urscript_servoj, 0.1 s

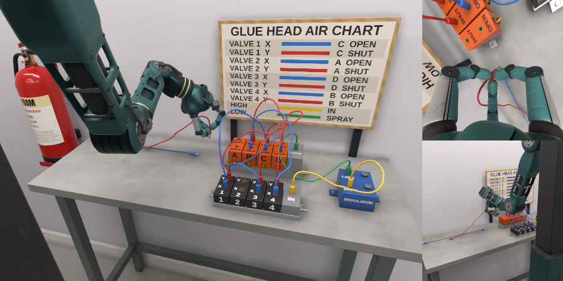R joints -15 16 88 -54 -80 -106, 547 -6 124, 25 -22 -94, -49 81 -32, 10, tips 0 -13 136, 10 6 135, -14 8 136. Torso joints 827. Base. Camera -189 -326 534, 80 35 -48, 37 -93 -5
servoj([-0.2648, 0.2732, 1.5341, -0.9456, -1.3901, -1.8585])
rq_move(238)
set_thumb([0.000, -0.013, 0.136])
set_index([0.010, 0.006, 0.135])
set_middle([-0.014, 0.008, 0.136])
set_torso([0.827])
set_base([0.000, 0.000, 0.0000])

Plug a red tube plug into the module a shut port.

servoj([-0.2355, 0.2993, 1.4772, -1.0465, -1.4532, -1.5284])
rq_move(255)
set_thumb([0.000, -0.008, 0.133])
set_middle([-0.009, 0.002, 0.131])
set_base([0.000, 0.000, -0.0003])
